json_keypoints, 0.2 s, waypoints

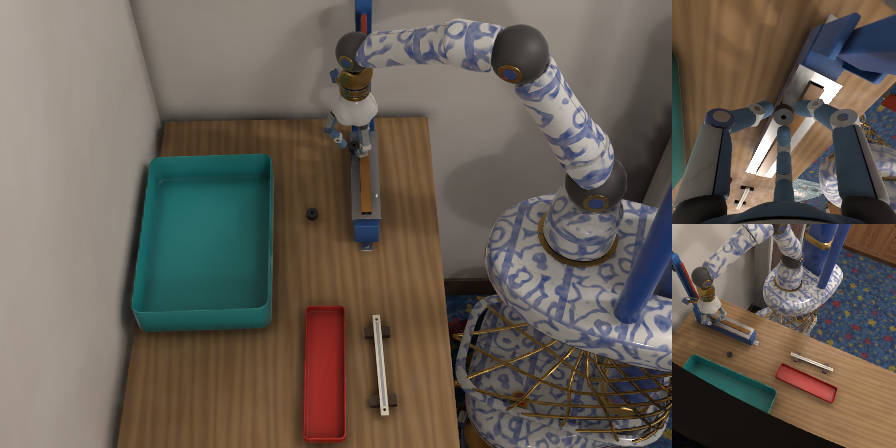R 546 -26 90, 1 0 -100, -97 -25 -1, 30, tips 0 -23 146, 20 11 147, -20 11 146. Camera 159 1132 1448, 21 -56 -80, -94 -33 -2
{"arm": {"points": [545.2, -26.2, 209.7, 570.2, -19.4, 90.0, 522.2, -31.8, 89.5], "thumb": [0.0, -22.8, 146.4], "index": [19.8, 11.1, 146.7], "middle": [-20.0, 11.4, 146.3]}}

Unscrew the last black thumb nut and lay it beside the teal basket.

{"arm": {"points": [546.2, -26.3, 209.2, 571.1, -19.5, 89.5, 523.2, -31.9, 89.0], "thumb": [0.0, -23.1, 146.6], "index": [20.1, 11.9, 146.5], "middle": [-20.2, 11.4, 146.5]}}
